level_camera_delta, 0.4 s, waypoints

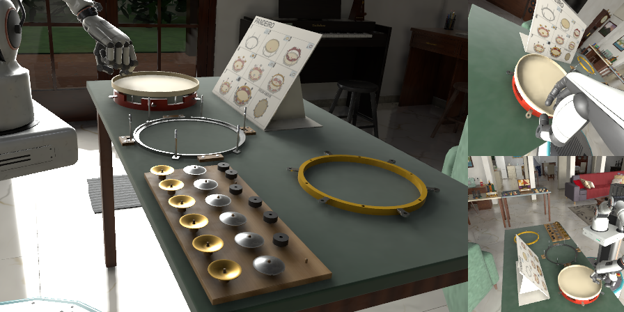R -366 364 1518, 0 100 0, 94 0 -33, 11, tips 25 43 155, 25 89 157, 9 61 105, -14 57 94, -30 55 85. Base. Camera 426, 2 38 92, 100 -6 0

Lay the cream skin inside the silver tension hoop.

R499514501501500501498t500502499i500499499m500500500r500500499l500500500 B500500500
